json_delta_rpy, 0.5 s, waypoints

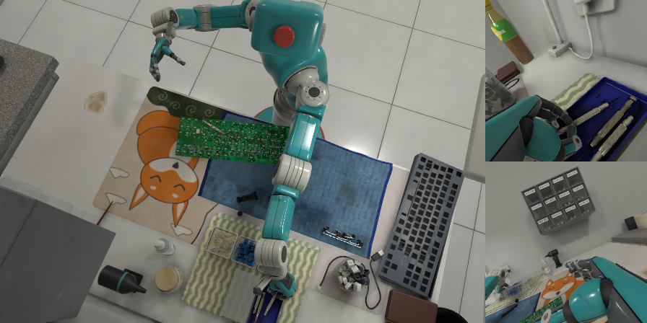R 391 -71 887, -21 97 -12, 96 23 16, 63, tips 10 -8 81, 14 69 82, 3 70 83, -8 70 80, -19 69 68. L 379 556 768, 44 16 -89, 61 -78 16, 0, tips 11 -23 72, 12 -34 73, 4 -30 42, -6 -28 38, -14 -28 34. Camera 444 505 1749, -13 -29 -95, -91 42 0

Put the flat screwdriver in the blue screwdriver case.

{"right": {"position": {"x": 0.0, "y": -0.1, "z": -0.1}}, "left": {"position": {"x": 0.1, "y": 0.1, "z": -0.2}, "rotation": {"roll": 0.1, "pitch": -0.1, "yaw": 0.0}, "grip": 0.10, "thumb": {"thumb_x": 0.1, "thumb_y": 5.5, "thumb_z": 0.3}, "index": {"index_x": -0.9, "index_y": -5.5, "index_z": 0.5}, "middle": {"middle_x": 0.0, "middle_y": -0.1, "middle_z": 0.0}, "ring": {"ring_x": 0.0, "ring_y": -0.1, "ring_z": -0.1}, "little": {"little_x": 0.2, "little_y": 0.0, "little_z": -0.1}}}
